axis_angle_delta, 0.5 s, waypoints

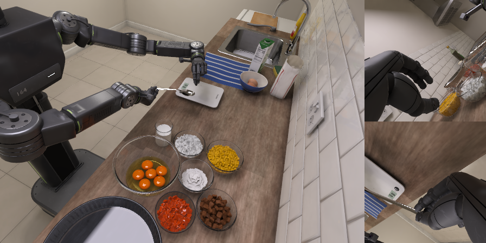R 460 244 132, 3 100 5, 2 5 -100, 0, tips 11 34 104, 20 43 106, 5 44 104, -9 36 47, -18 35 43. L 594 360 153, 40 -66 -64, -19 62 -76, 23, tips 13 -21 105, 20 -57 106, 5 -57 105, -8 -34 55, -18 -33 50. Camera 798 -341 664, -22 65 -73, 90 42 10

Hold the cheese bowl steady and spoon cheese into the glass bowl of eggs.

right position: 2.1 -1.0 2.5; rotation: 0.15 0.69 -0.71 18.0; thumb: 0.1 1.7 -0.7; index: -0.3 -1.1 -0.5; middle: 0.0 -0.5 -0.2; ring: 0.1 -0.1 0.1; little: 0.1 -0.1 0.1
left position: -0.1 0.0 0.1; gripper: 2.3; thumb: 0.0 0.0 -0.1; index: 0.0 0.0 0.0; middle: 0.0 0.0 0.0; ring: 0.0 0.0 0.1; little: 0.1 0.0 0.0
